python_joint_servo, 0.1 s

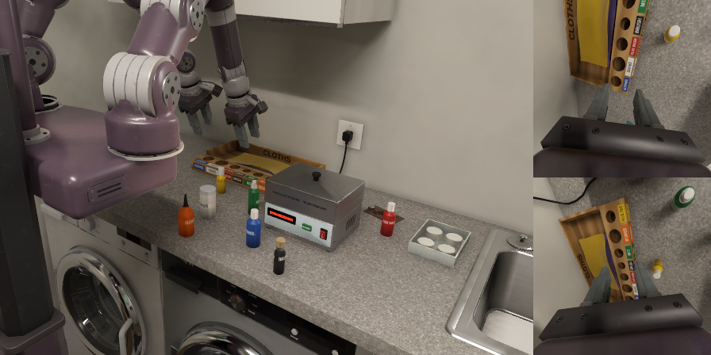R joints -18 45 5 101 -40 12 -33, 541 -60 176, 37 -2 -93, -93 1 -37, 42. L joints -10 23 45 78 -18 13 117, 540 118 176, 37 0 -93, -93 0 -37, 42. Torso joints 902. Base. Camera -429 -779 579, 76 51 -40, 57 -82 5
right.servo_j([-0.320, 0.783, 0.082, 1.762, -0.692, 0.206, -0.578])
right.gripper.move(0.042)
left.servo_j([-0.180, 0.393, 0.791, 1.361, -0.311, 0.233, 2.038])
left.gripper.move(0.042)
torso.move(0.902)
base.move(0.000, 0.000, 0.000)

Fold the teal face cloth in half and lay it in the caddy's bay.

right.servo_j([-0.330, 0.763, 0.099, 1.769, -0.731, 0.206, -0.532])
left.servo_j([-0.176, 0.372, 0.800, 1.381, -0.313, 0.219, 2.037])
base.move(-0.012, 0.010, 0.000)
